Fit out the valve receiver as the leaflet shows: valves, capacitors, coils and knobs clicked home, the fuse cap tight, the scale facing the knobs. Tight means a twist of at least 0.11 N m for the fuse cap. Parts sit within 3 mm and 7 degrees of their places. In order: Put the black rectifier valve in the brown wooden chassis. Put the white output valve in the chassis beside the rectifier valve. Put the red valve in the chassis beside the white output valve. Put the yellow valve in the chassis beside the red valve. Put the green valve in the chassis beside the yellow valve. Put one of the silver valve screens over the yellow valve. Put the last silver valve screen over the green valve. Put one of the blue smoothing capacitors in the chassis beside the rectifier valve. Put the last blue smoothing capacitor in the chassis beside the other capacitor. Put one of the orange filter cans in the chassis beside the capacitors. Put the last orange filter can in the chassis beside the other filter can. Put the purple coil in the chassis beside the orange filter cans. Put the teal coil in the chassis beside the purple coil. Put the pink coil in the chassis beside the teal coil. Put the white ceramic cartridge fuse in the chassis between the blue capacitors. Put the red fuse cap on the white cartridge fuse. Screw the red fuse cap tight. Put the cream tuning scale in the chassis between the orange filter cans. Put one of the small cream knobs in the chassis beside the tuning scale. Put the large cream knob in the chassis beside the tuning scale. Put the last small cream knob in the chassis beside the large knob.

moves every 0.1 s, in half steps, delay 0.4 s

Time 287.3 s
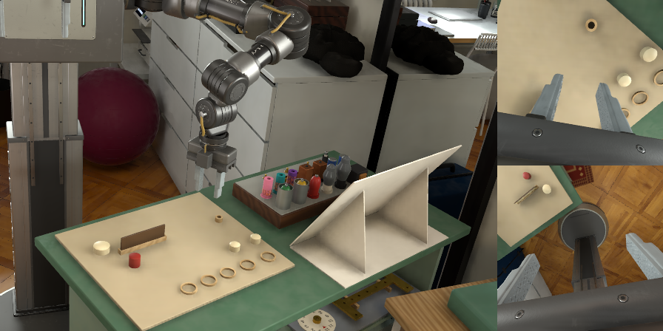C527 R404609574500600500406500465110e344540559 L495703594500600500589500453043e535610632

L422518413500490500500e421514416
L425522414500490500500e417514421
L431530420497492499500
L439540430497494499500
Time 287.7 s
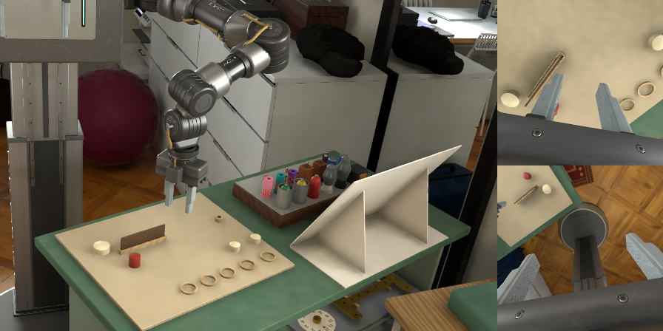C527 R404609574500600500406500465110e344540559 L479706575500600500591500459043e521613612

L458548453
L479550476
L495542491
L499528498
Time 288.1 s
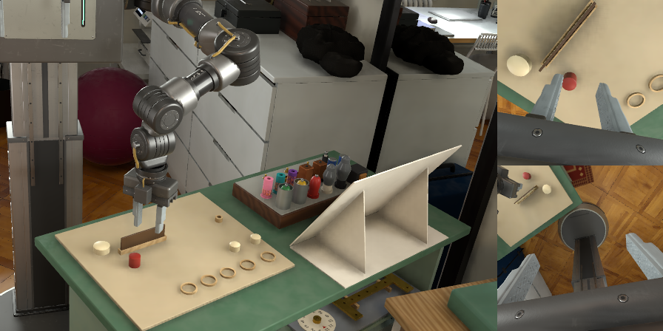C527 R404609574500600500406500465110e344540559 L464712559500600500594500465043e504618598

L503514501
L500506500
hold
hold
